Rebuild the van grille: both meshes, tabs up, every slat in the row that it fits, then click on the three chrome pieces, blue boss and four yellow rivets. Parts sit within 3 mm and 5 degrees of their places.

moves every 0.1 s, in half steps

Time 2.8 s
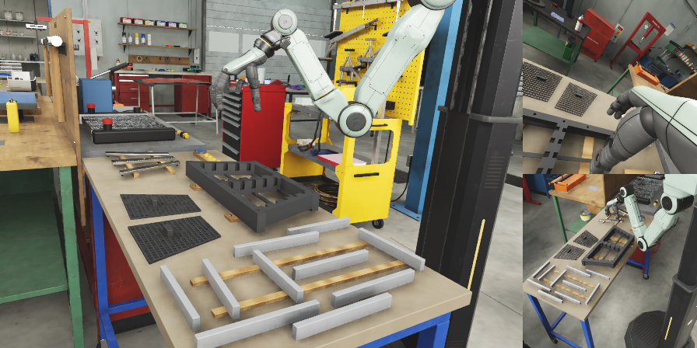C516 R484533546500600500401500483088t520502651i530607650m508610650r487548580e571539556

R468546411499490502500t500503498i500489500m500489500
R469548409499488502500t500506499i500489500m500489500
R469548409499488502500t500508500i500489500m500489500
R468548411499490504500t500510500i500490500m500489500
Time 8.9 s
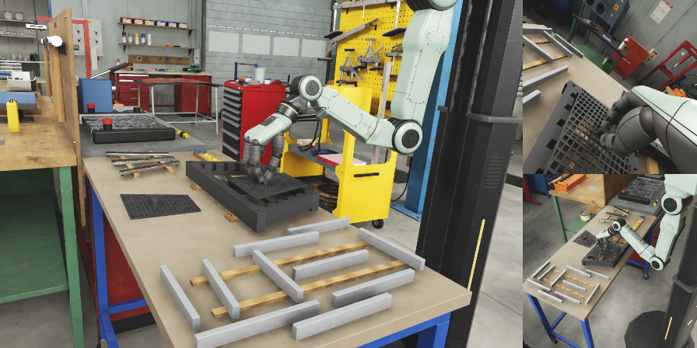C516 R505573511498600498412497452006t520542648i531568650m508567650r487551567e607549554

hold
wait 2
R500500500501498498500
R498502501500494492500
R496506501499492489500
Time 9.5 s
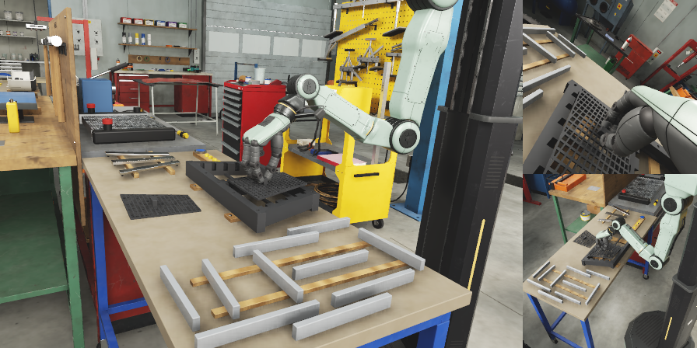C516 R505573511501600498414500449006t520542648i531568650m508567650r487551567e605548553

R498510501500494494500t502524491m499487493r500501500
R500510500
R500510500
R498510501
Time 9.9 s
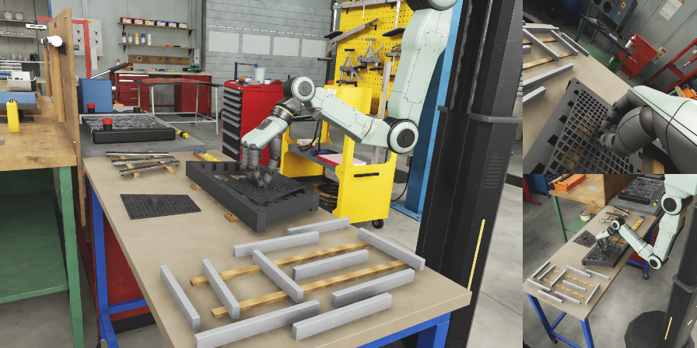C516 R504576511503600499415502448006t520542649i531568650m509567650r487552567e603548553

R496510501
R496510501
R500510500
R500510500
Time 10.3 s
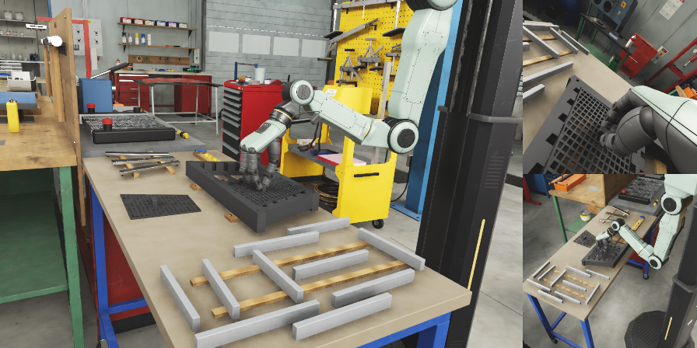C516 R504578511503600499415502448006t520542649i531568650m509567649r487552567e604548553

R500510500
R500510500
R502510501499500502500
R502510499501500504500
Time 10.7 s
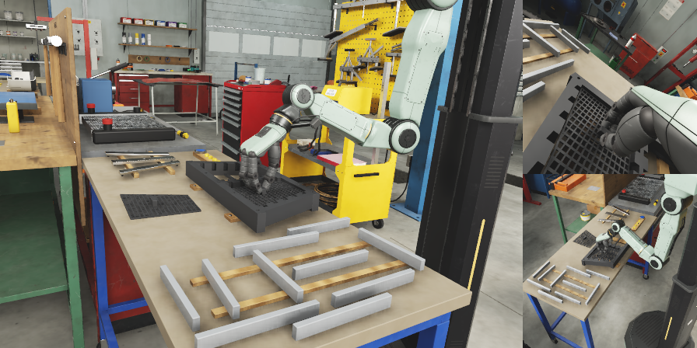C516 R504581511502600499415501448006t520542649i531568650m509567649r487552567e605548554

R502510499501500504500
R504510499501500504500
R502510501501500504500
R502512501501500504500
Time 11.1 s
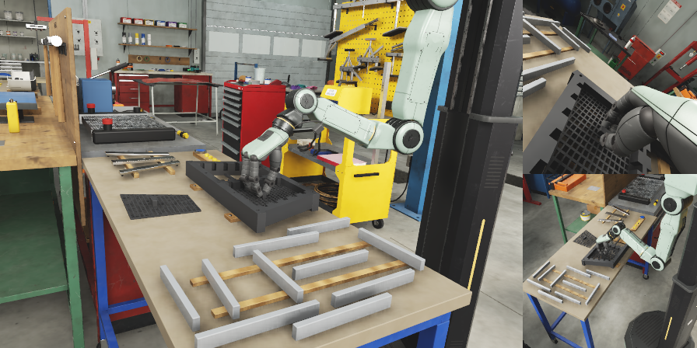C516 R504583511499600499415499448006t520542649i531568650m509567649r487552567e608549554

R502512501501500504500
R502510501503500505500
R500508500
hold
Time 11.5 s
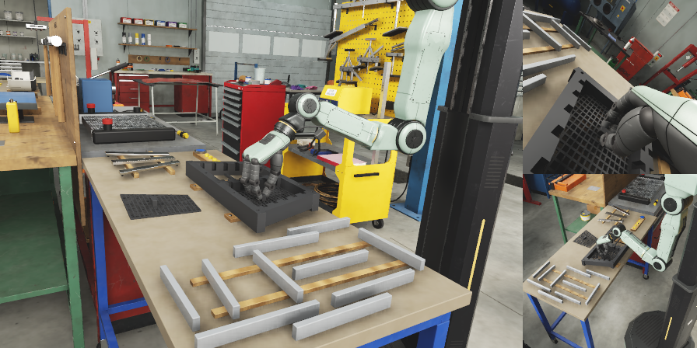C516 R505585511496600500415497448006t520542649i531568650m509567649r487552567e610549555

Ri498490496m498486493
hold
Rt501523491i498491496m498487493
Rt500511497i499496499m499494497
R502500499t500499500i500500501m501500500
Ri500501500m500501500
R500500500
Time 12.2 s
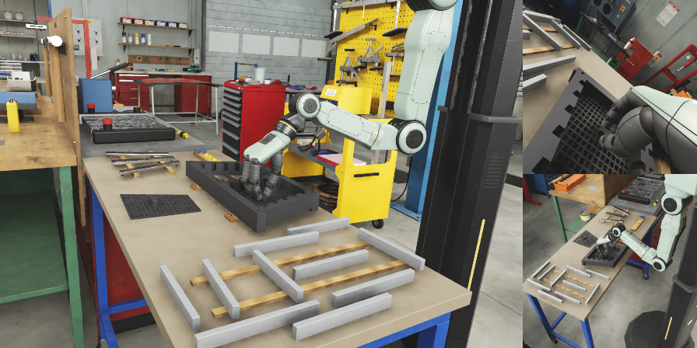C516 R505585511496600500415497448010t520540649i531569650m510568650r487552567e610549555

Rt500500499m500501500
Rt500499500i500501500m500501500
R500492500t500495500i500506500m500506500r500499501
R500480500t499491500i500509500m499510500r500498506
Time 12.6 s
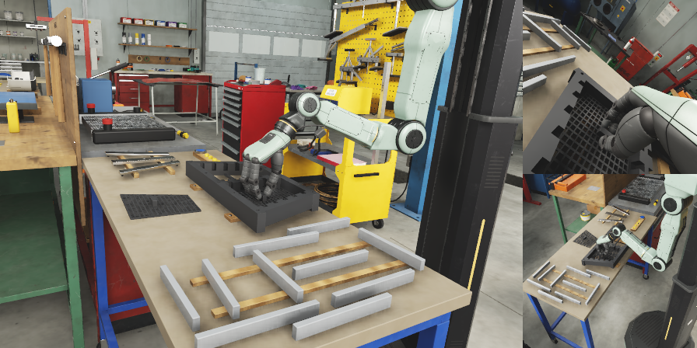C516 R505584511496600500415497448017t520537649i531573650m509572650r487551568e610549555

R500460500t499493500r500496508
R498442499t500497500r500497508
R478442497r500499506
R445452496500502500500t500501500r500500504
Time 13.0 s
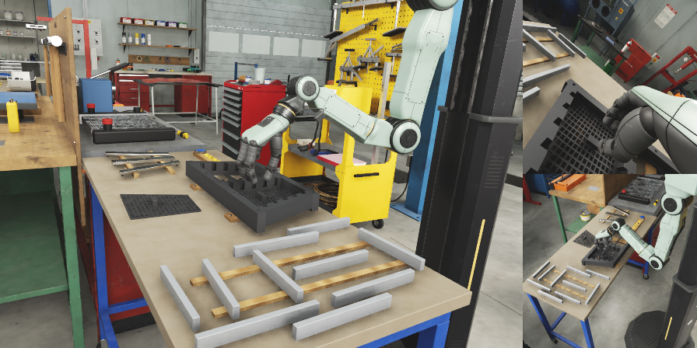C516 R501572511496600500415496448028t520532649i531579650m509579650r487548577e605548553

R418468494501504498500
R406484494499504498500r500500502
R402494493498504499500
R402496493500504500500
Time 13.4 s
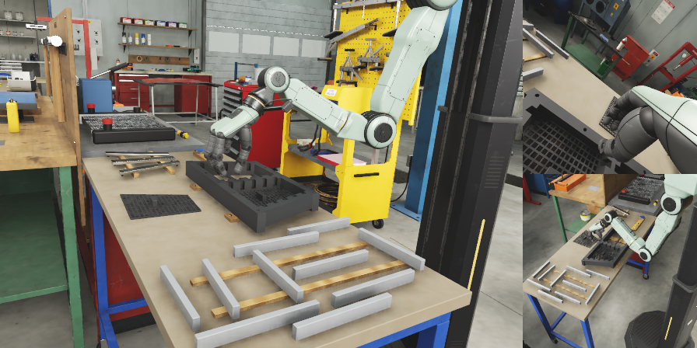C516 R480569509498600500413498450027t520533649i531579650m509579650r487548580e586544549

R404498494499504502500
R402504493499504502500
R402514493499506502500
R404522494
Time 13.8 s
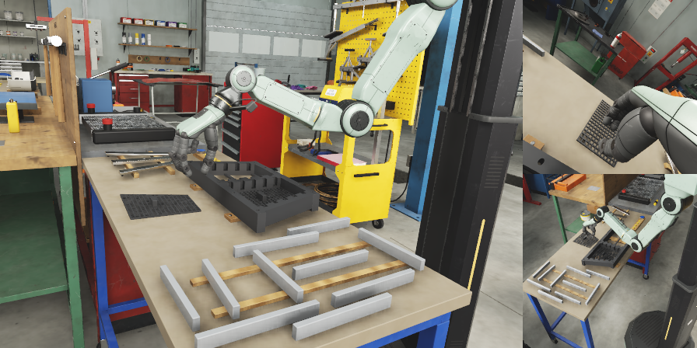C516 R461570508498600500412498453027t520533649i531579650m509579650r487548580e567536545

R410528494499504502500
R418530496499504502500
R424530496499504502500
R432532496
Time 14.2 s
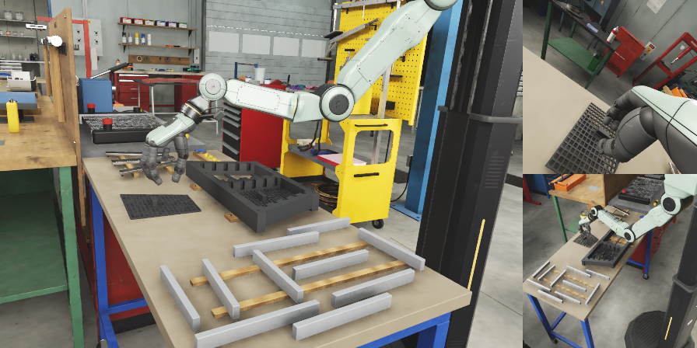C516 R440577507499600500410499456027t520533649i531579650m509579650r487548580e552526543

R447532496499502504500
R469532499
R490526499499502502500
hold
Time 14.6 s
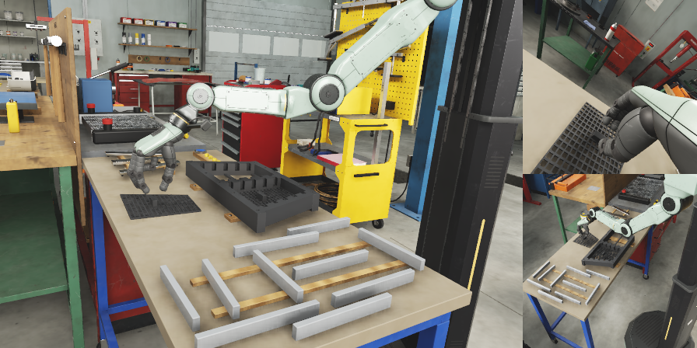C516 R434583507499600499410498457027t520533649i531579650m509579650r487548580e544519542

R501504498
R500502500
hold
R500510500t500503500i500498500m500497500
